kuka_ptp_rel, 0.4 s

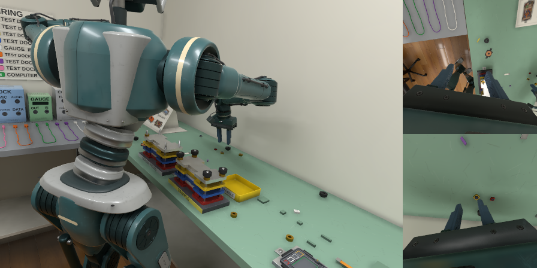R joints 82 23 -99 70 -105 73 -119, 590 -153 898, 19 -10 -98, 18 98 -7, 36. L joints 125 65 -109 112 107 -97 -96, 400 308 1128, 1 1 -100, 64 -77 0, 72. Torso joints 441. Base. Camera -527 -470 1269, 89 35 -29, 39 -91 11

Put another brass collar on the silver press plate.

R: PTP_REL {A1 -3.79, A2 -2.28, A3 1.62, A4 -18.37, A5 -0.08, A6 -6.65, A7 1.30}
L: PTP_REL {A1 0.03, A2 0.02, A3 0.01, A4 0.06, A5 0.01, A6 -0.01, A7 0.04}
